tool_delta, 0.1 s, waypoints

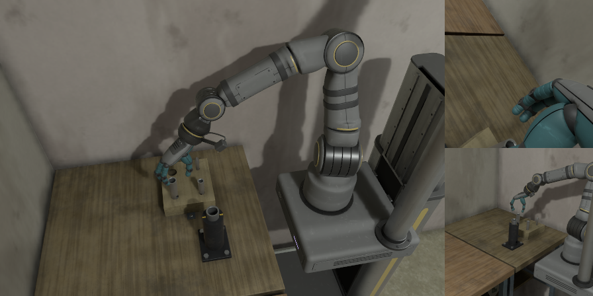R -126 748 631, 0 100 0, -90 0 -44, 45, tips 13 11 105, 18 68 105, 3 68 106. Camera 1724, -1 71 70, 100 1 0

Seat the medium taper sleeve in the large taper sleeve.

R472508517500499515501t500499500i500500500m500500500
